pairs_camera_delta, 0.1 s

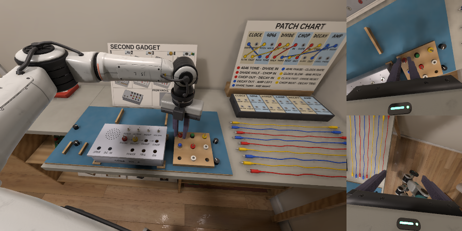R 437 130 159, 0 71 70, 3 70 -71, 128. L 28 72 522, 0 71 70, 95 23 -23, 23. Base. Camera 458, 0 -71 -70

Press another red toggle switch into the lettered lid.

L: position x=+0 y=+0 z=+0 rotation rx=+0.1 ry=+0.1 rz=+0.0 grip=-23 | base forward=+0 left=+0 turn_left=+0.0
